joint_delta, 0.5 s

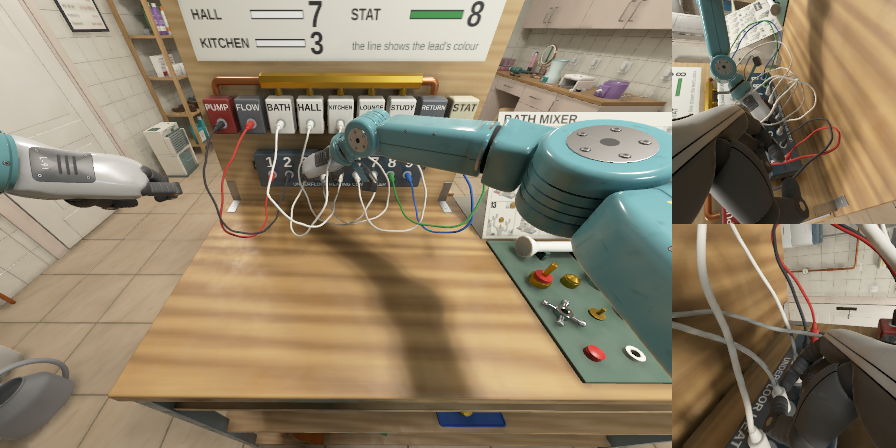R joints 113 7 -105 59 101 -33 -54, 721 36 110, 68 -5 -74, 0 100 -7, 2, tips 18 34 106, 19 58 108, 7 44 64. L joints 147 84 -107 134 89 -57 -29, 479 284 213, 63 23 -74, -33 94 0, 11, tips 17 -28 106, 17 -66 107, 6 -43 74. Torso joints 201. Base. Head 0 41. Camera 198 0 411, 75 0 -66, 0 -100 0

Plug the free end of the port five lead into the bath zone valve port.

R489489517462516487462498t502522486i504479486m500500501 L498497498497499502499501t500500500i500500500m500500499 B500500500
